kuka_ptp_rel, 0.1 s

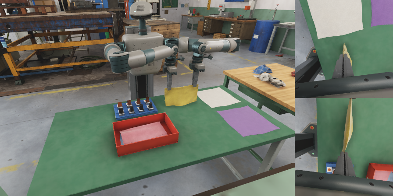R joints 96 4 -87 118 -83 90 28, 390 86 140, 0 0 -100, 100 -6 0, 2. L joints 94 61 -84 141 98 -94 -13, 398 275 138, 0 0 -100, 100 -5 0, 2. Torso joints 631. Base. Camera 1310 -316 653, -83 22 -51, 27 96 -3

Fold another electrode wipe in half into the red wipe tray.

R: PTP_REL {A1 0.78, A2 0.22, A3 0.93, A4 -0.88, A5 1.13, A6 0.74, A7 -1.71}
R: GRIP(1.8)
L: PTP_REL {A1 1.17, A2 -0.35, A3 0.80, A4 -1.05, A5 1.69, A6 -0.86, A7 -0.02}
L: GRIP(2.5)
